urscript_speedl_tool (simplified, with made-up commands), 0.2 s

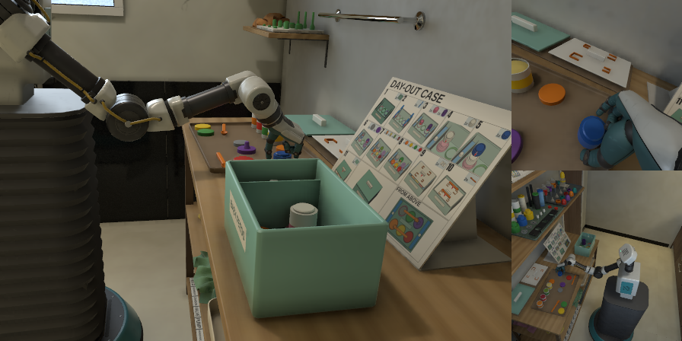R 92 375 1177, -9 94 33, 97 0 25, 42, tips 15 8 124, 15 86 125, 6 43 74, -10 41 66, -21 39 60. Base. Camera 1186, 2 34 94, 100 -4 0

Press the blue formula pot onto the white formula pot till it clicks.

speedl(in_tool([0.000, 0.000, 0.000, 0.00, 0.00, 0.00]), a=5)
rq_move(143)
set_thumb([0.000, 0.000, 0.000])
set_index([0.000, 0.000, 0.000])
set_middle([0.000, 0.000, 0.000])
set_ring([0.000, 0.000, 0.000])
set_little([0.000, 0.000, 0.000])
set_base([0.000, 0.000, 0.00])
